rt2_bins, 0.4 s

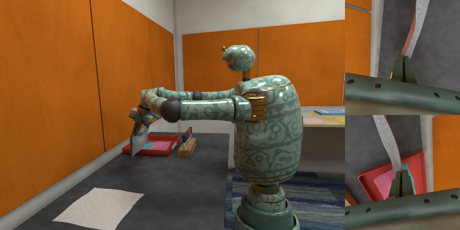R 666 -97 205, 44 -1 -90, 90 1 44, 2. L 664 88 206, 43 -1 -90, -90 1 -43, 2. Base. Camera 168 1163 493, 25 -95 -17, -97 -25 -5

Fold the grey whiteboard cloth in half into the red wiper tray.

0 128 128 128 128 128 128 249 128 128 128 128 128 128 252 147 33 128
